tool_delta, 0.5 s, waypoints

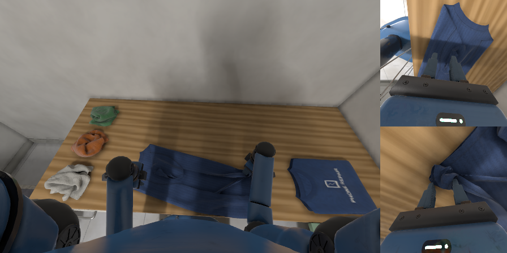R 318 815 298, -1 100 0, -75 -1 -66, 43. L -217 685 206, 0 99 15, 5 -15 99, 32. Base. Head 3 54. Camera 1651, 0 81 58, 100 0 0

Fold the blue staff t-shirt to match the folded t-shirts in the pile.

R500500503500500500488 B500500500 E500500
